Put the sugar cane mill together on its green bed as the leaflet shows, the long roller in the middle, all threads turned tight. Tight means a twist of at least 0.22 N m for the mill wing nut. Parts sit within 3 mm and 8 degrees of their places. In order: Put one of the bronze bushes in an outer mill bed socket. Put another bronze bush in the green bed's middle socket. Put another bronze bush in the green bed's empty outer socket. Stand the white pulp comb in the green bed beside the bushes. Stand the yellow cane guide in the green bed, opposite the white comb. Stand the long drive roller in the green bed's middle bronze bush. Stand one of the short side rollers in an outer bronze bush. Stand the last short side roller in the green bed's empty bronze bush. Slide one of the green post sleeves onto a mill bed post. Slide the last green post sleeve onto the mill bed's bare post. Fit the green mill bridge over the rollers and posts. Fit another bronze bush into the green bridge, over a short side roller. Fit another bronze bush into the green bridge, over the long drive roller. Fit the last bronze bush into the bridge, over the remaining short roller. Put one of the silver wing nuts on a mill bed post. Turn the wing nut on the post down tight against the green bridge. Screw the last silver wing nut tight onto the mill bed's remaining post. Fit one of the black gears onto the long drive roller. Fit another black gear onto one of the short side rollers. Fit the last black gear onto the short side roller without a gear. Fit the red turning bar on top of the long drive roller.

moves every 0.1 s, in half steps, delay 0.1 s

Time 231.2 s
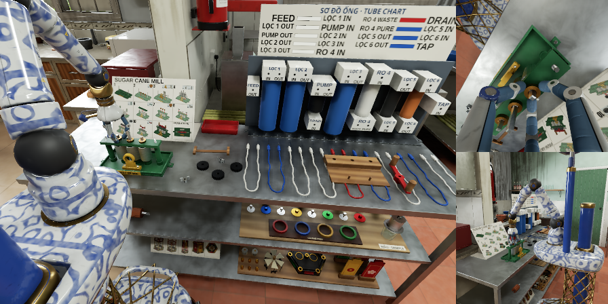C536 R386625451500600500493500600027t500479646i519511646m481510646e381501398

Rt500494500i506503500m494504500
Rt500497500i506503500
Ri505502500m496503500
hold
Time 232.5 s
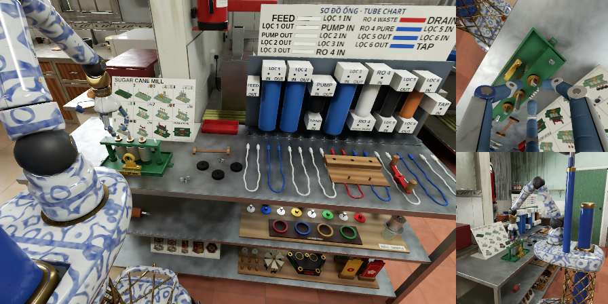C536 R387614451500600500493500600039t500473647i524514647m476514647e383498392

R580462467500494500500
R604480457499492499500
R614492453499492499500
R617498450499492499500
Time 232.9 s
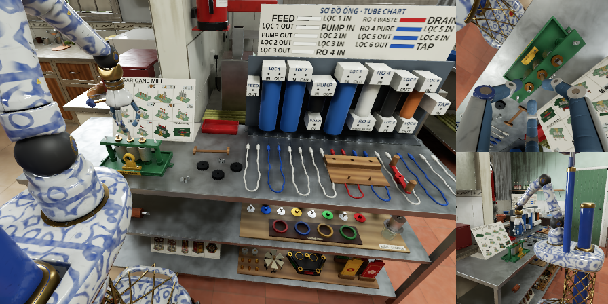C536 R406607443499600501488499599039t500473647i523514647m476514647e392493383

R617502450499492499500
R616510451499490499500e521500507
R613520454497490497500
R609540456499490496500
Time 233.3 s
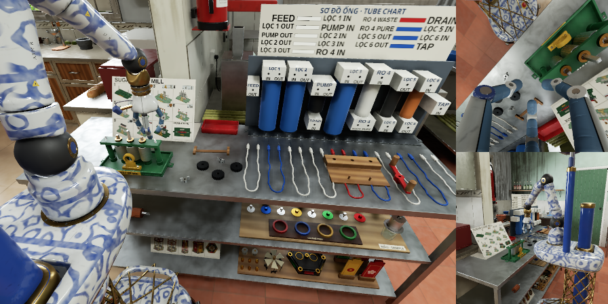C536 R431608433499600501481499598039t500473647i523514647m476514647e399492380

R602560457500490497500
R586582464499490499500
R568600471500490497500
R547608481500492497500
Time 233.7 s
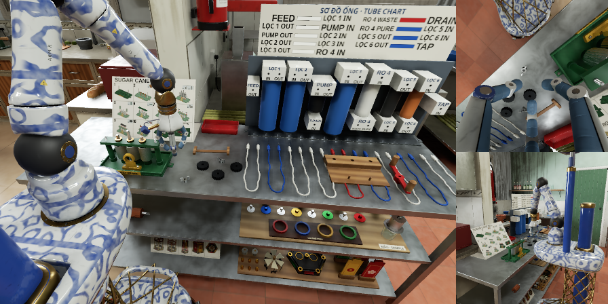C536 R451623425499600500474500597039t500473647i523514647m476514647e407496393

R527606487500494497500
R513586493
R506562497501498499500
R501536499
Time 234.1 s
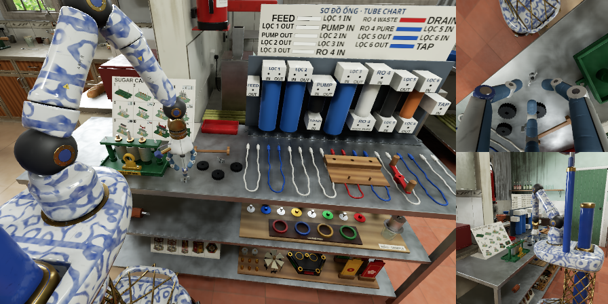C536 R456643423500600500470500595039t500473647i523514647m476514647e421507406

R500518500
hold
hold
hold
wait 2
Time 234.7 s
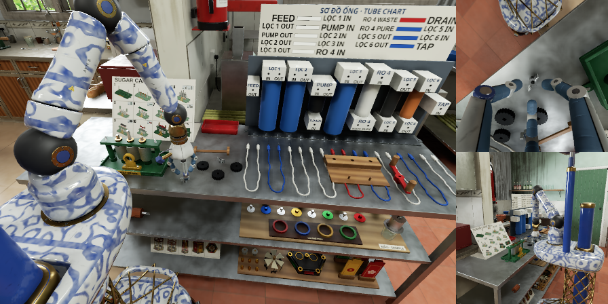C536 R456647423500600500470500595039t500473647i523514647m476514647e425510408

hold
R499506501
R496514501
R496528501
R497538500499500501500
R500530500e514524517
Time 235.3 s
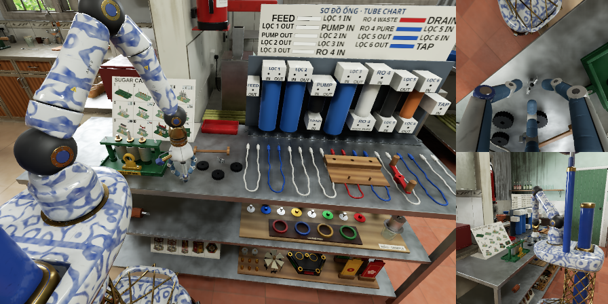C536 R456650423500600500470500595039t500473647i523514647m476514647e427512409

R500516500
R499506501
R500502500
hold
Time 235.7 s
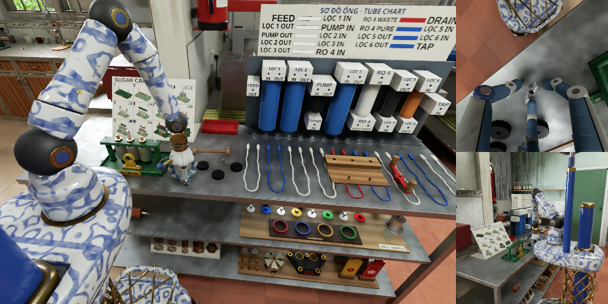C536 R455655423500600500470500595039t500473647i523514647m476514647e429516412

Rt500503500i497498500m502499500
Rt500505500i495497500m504498500
Rt500505500m504498500
Rt500505500i495497500m504497500
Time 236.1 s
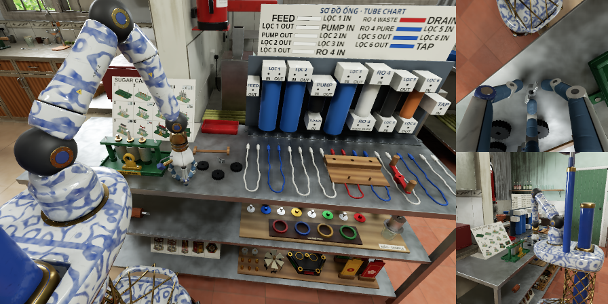C536 R455655423500600500470500595034t500475647i521513647m478513647e429516412

Rt500505500i495497500m504497500
Rt500505500i495497500m504497500
Rt500505500i495497500m505498500
Rt500505500i495497500m505498500
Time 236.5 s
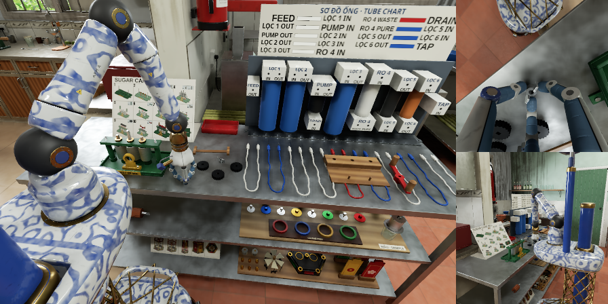C536 R455655423500600500470500595022t500482647i516509647m483510647e429516412

Rt500501500i495497500m505498500
Ri500499500m505497500
Ri500500499m505496499
Rt500504498i495497498m503498498
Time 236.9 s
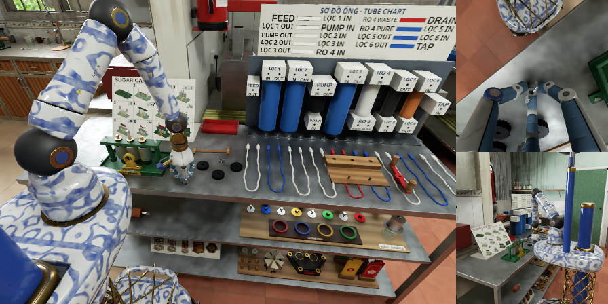C536 R455654423500600500470500595016t500483647i513508648m487508647e429516412

Rt500509496i488493494m508495495
Rt500514494i483490491m513492492
R500498500m514492492
R500490500m514492491
R500482500i485490491m515491491
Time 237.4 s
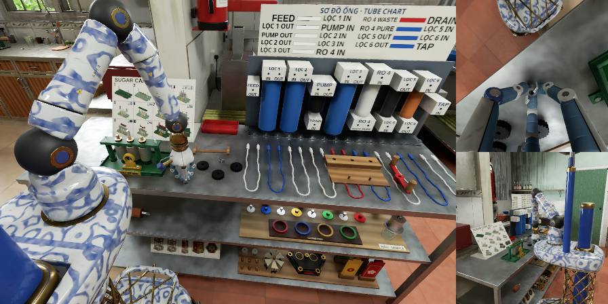C536 R456654423500600500470500595013t500485647i511507647m488507647e429516412

R500478500t500512494
R500478500t500513494i484490490
R500486500
Ri483490490m515491491
